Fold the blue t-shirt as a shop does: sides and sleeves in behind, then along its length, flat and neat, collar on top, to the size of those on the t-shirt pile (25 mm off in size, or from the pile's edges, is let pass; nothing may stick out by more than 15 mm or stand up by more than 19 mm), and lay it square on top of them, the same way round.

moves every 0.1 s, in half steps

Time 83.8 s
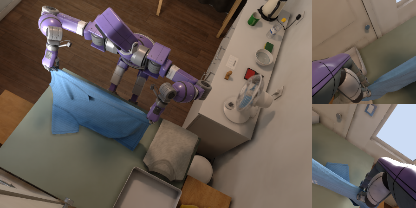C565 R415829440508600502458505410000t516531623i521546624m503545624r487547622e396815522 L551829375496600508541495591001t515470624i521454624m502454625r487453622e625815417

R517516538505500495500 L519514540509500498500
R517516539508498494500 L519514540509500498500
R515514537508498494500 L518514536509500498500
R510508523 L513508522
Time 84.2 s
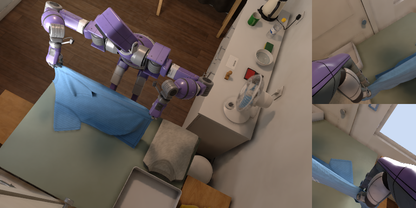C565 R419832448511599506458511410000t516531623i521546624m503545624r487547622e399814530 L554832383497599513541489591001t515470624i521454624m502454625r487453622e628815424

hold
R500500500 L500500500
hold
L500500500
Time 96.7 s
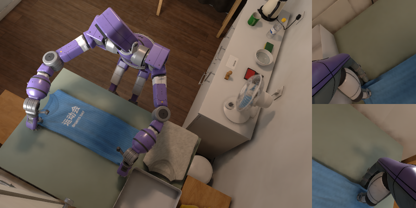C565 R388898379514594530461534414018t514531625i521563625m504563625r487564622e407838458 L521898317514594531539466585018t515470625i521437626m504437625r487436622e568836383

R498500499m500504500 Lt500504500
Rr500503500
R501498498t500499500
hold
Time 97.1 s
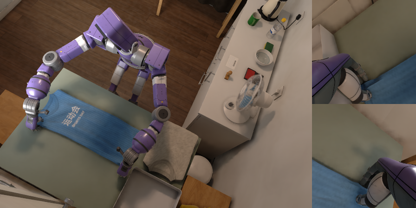C565 R388897379514594530461534414026t515526625i521567625m504567625r487568622e407838458 L521898317514594531539466585025t515473625i521433626m504433625r487432622e568836383

Rt500498500i500502500m500502500r500502500 Lt500502500i500498500m500498500r500499500
Rt500496500i500505500m500505500r500504500 L498498499t500505500i500495500m500495500r500496500
Rr500504500
hold
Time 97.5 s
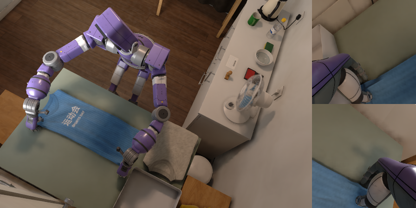C565 R388897379514594530461534414033t515523625i521571625m504571625r487571622e407838458 L520897317514594531539466585033t515477625i521429626m504429625r487429622e568836383

hold
hold
R500498500t500498500i500501500m500501500r500502500 Lt500502500i500498500m500498500r500498500
R498496499 L501496498
R497494497498500501500t500498500i500502500m500502500 L499494496498500501500
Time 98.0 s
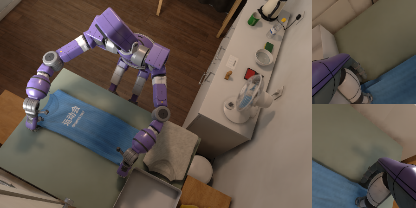C565 R388897379514594530461533414037t515521625i521573625m504573625r487574622e407838458 L520897317514594531539466585038t515480624i521427626m504426625r487426622e568836383

R497494495t500497500i500502500m500502500r500502500 L499492496t500502500i500498500m500498500r500498500
R499492498498500501500i500502500m500502500 L499494496498500501500t500502500
R499492498498500501500t500497500i500503500m500503500r500503500 L497492495498500501500t500503500i500497500m500497500r500497500
R497490497495500503500i500502500m500502500 L499490498496500501500m500498500
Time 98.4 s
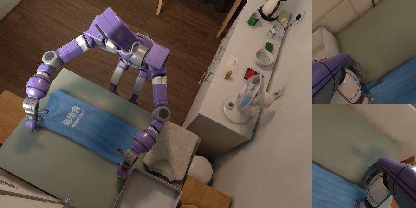C565 R387895378513595528460531414043t515518625i521576625m504576625r487576622e406838458 L520895316513595529540468586043t515482624i521424626m504424625r487424622e568835383

R498480499493500502500t500496500i500504500m500504500r500504500 L500480500493500502500t500504500i500496500m500496500r500496500
R499468502491500504500t500498500i500502500m500502500r500502500 L501470502490500506500t500502500i500498500m500499500r500498500e533482500
R501460504488500505500t500495500i500505500m500505500r500505500 L501462504488500505500t500505500i500495500m500495500r500495500e536482503
R501460504488500505500t500498500i500502500m500502500r500502500 L501462504488500505500t500502500i500498500m500499500r500498500e536486505
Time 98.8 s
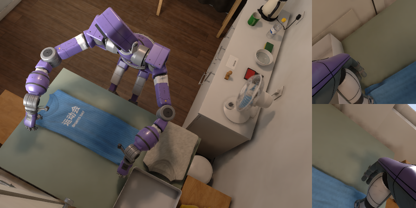C565 R387889378510597521459523412050t515514625i521580625m504580625r487580622e404836463 L520889316510597522541476588051t515486625i521420626m503420625r487420622e574832383

R499462504488500505500t500494500i500506500m500505500r500506500 L499464504490500506500t500506500i500495500m500494500r500494500
R502462507488500505500t500498500i500501500m500501500r500501500 L500462506490500506500t500502500i499499500m501498500r500498500
R514460524491500504500t500495500i500504500m500504500r500504500 L505460528490500506500t500505500i499496500m501496500r500496500
R526460542493500502500t500498500i500502500m500502500r500502500 L512458549491500504500t501502500i500498500
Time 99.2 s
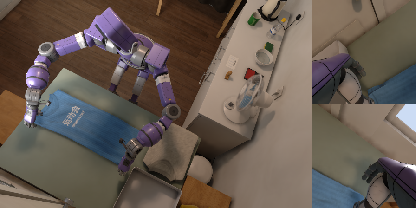C565 R389881381506599514459515410058t515510625i521583625m504583625r487584622e400834470 L520881320506599514541485590058t514490625i521417626m504416625r487416622e582830385

R534460552493500502500t500497500i500503500m500503500r500503500 L515458560493500502500t501503500i500497500m500497500r500497500
R535458555493500502500i500502500m500502500r500502500 L515458562495500503500t500502500i500498500
R534460552493500502500t500498500i500502500m500502500r500502500 L515460562495500505500t500502500i500498500m500498500r500498500
R534460552493500502500t500497500i500502500m500503500r500502500 L515458562495500505500t500503500i500498500m500498500r501498500
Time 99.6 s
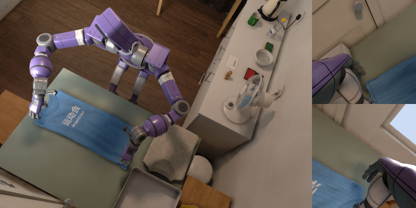C565 R396872392504600508458509410063t515508625i521586625m504586625r487587622e395831483 L523872333503600509542491590063t515492625i521414626m504414625r487413622e595828390

R534460552493500502500m500502500 L515460562495500503500t500502500
R534458552495500503500i500502500m500502500r500502500e491476551 L515460562493500502500t500502500i500498500m500498500r500498500
R534460552495500503500e493474550 L514460559493500502500
R534458552493500502500t501498500i500502500m500502500r500502500 L515456560495500503500t500502500i500498500m500498500r500498500
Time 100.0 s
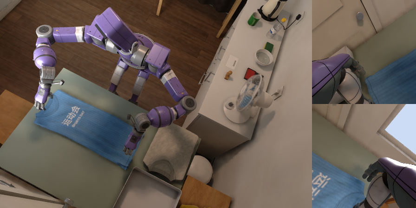C565 R402864402501600504458504409067t514506625i521588625m504588625r487588622e393827495 L526865344502600504542496591067t515494625i521412626m504412625r487411622e604825395

R534460552493500502500 L515458562495500503500
R533462548495500503500 L514462557495500503500
R522476528 L507476535
R508492510
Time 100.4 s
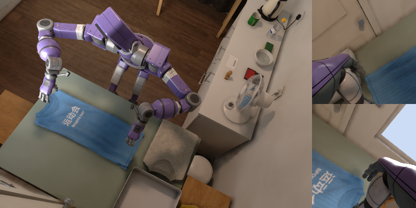C565 R408857411499600499458499409070t515504625i521589625m504589625r487590622e393824503 L529857355500600500541500591070t515496625i521411626m504411625r488410622e610822400

R498500499501500498500
L499500498500500500500
L500500500
hold
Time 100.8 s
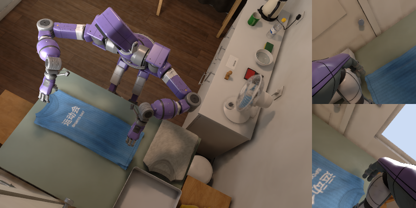C565 R408857411500600499458499409070t515504625i521589625m504589625r487590622e393824503 L528857355500600500541500591070t515496625i521411626m504411625r488410622e610822400

hold
B499502497
B498505492
R502500501 B496510485
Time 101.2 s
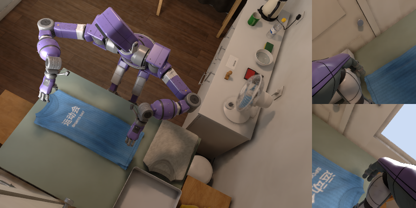C565 R408857413500600500457500410070t515504625i521589625m504589625r487590622e394824504 L528857355500600500543500590070t515496625i521411626m504411625r488410622e610822399

B495515479
B493519473
B492522467
B492525462
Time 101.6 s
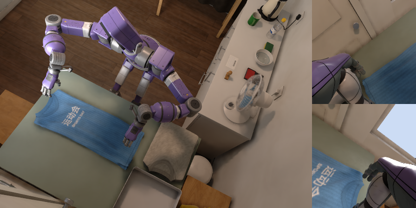C565 R410857422500600500449499414070t515504625i521589625m504589625r487590622e403824513 L525857354500600500550500586070t515496625i521411626m504411625r488410622e610822392

B491529458
B490532454
B489535450
B489537446
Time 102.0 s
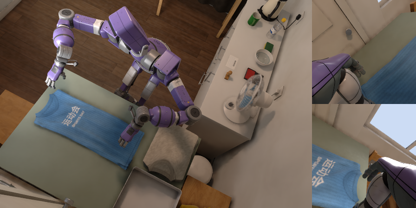C565 R415857436500600499438499422070t515504625i521589625m504589625r487590622e419824527 L519857353500600500562500579070t515496625i521411626m504411625r488410622e609822379

B488539444
B488539443
B488539443
B488540441
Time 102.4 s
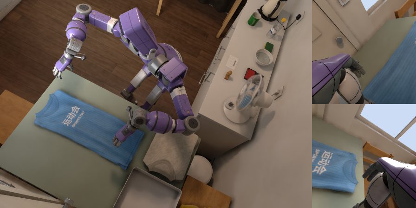C565 R424857452500600500426499433070t515504625i521589625m504589625r487590622e443824541 L512857352500600500574500567070t515496625i521411626m504411625r488410622e606822364

B487540442
B487540442
B488538444
B489537446
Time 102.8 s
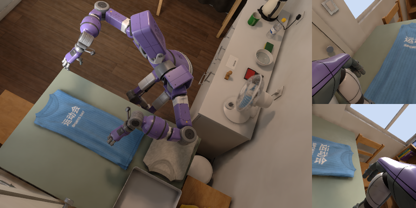C565 R435857466499600500415499447070t515504625i521589625m504589625r487590622e469824551 L506857353500600500584500554070t515496625i521411626m504411625r488410622e600822349

B489535448
B490532454
B491530457
B492526462
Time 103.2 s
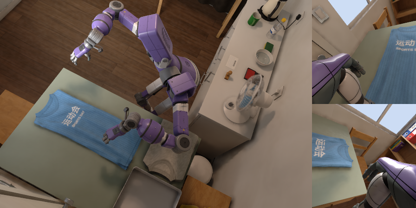C565 R446857476499600500409499459070t515504625i521589625m504589625r487590622e492824556 L500857355500600500591500542070t515496625i521411626m504411625r488410622e592822337

B492523466
B493519472
B495515478
B496511483
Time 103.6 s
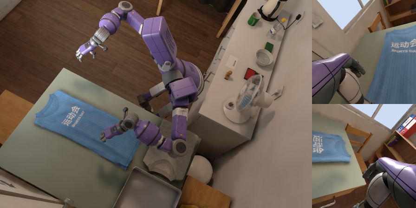C565 R452857481499600500406499466070t515504625i521589625m504589625r487590622e506824557 L497857356500600500594500535070t515496625i521411626m504411625r488410622e587822331

B498507489
B499503495
hold
hold
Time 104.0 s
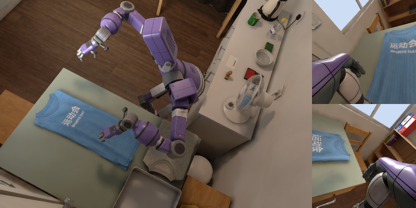C565 R453857482500600500406499467070t515504625i521589625m504589625r487590622e509824557 L497857356500600500594500534070t515496625i521411626m504411625r488410622e586822329

hold
hold
R505504483500504500500i500501500r500501500 L492504500500504500500t500501500i500499500m500499500r500499500
R511510466500510500500 L484510500500510500500
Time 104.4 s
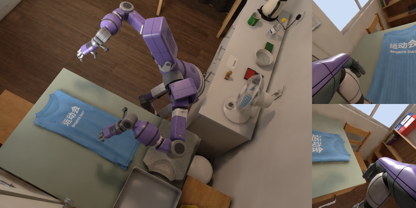C565 R454857480499600500405499469070t515504625i521589625m504589625r487590622e508824556 L496858356500600500595500532070t515496625i521411626m504410625r488410622e585822329

R515514450500514500500 L477514500500514500500
R517516442500514500500t500499500m500501500 L473516499500516500500
R519518435500516500500 L469518498500518500500
R522520431500518500500 L467520500500518500500
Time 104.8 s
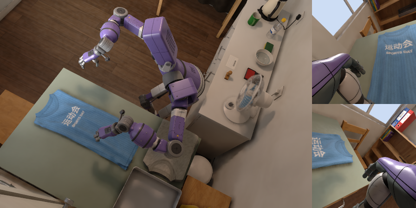C565 R458861467500600500402499480071t515504625i521590625m504590625r487590622e500828547 L490861356500600500598500520071t515496625i521410626m504410625r488409622e582824330

R524522424500520500500 L463522501500520500500
R525522420500522500500i500501500r500501500 L461522498499522502500t500501500i500499500m500499500
R526522416500522500500e453514403 L461522498499522502500
R526522414500524500500t500499500m500501500e456494398 L461522500500522500500
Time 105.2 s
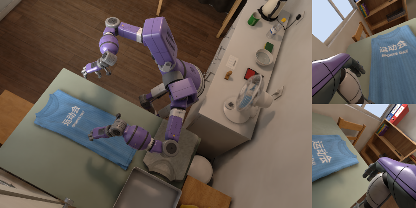C565 R463866450500600500400500496072t515503625i521591625m504590625r487591622e489832529 L481866356500600500600500504072t515497625i521410626m504409625r488409622e577826331

R527524412500524500500e461476397 L459524500500524500500
R527524410500524500500e467464394 L457524499499524502500r500499500
R527524410501524498500e475456388 L459524500499524502500
R527524412501524498500e485456389 L459524500500524500500
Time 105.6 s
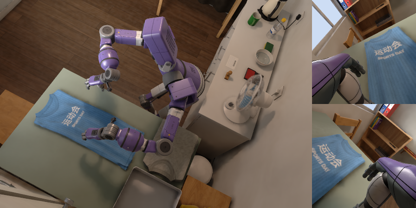C565 R469871432500600500401500514073t515503625i521591625m504591625r487591622e482825506 L473871356500600500599500487073t515497625i521409626m504409625r488409622e569829333

R525524418500522500500e497460394 L461524500500522500500
R525522418500522500500e505464394 L461520500499522502500t500501500i500499500m500499500r500499500
R524522422500520500500e513468396 L463522499499522502500
R523520427500518500500t500499500i500501500m500501500r500501500e518476406 L465520499500520500500
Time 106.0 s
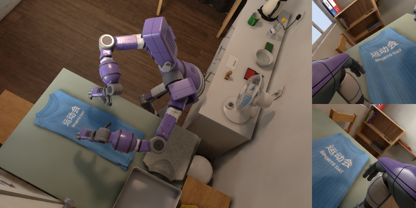C565 R474875417500600501404500527073t515503625i521591625m504591625r487591622e483818483 L466875356500600500596500473074t515498625i521409626m504409625r488408622e561832336

R520516431498518501500e523490413 L467516500500518500500
R518516439498518499500e524504424 L471514501499516502500
R517516449500514500500e524502438 L475514500499514502500
R515512458500510500500 L481512501500512500500
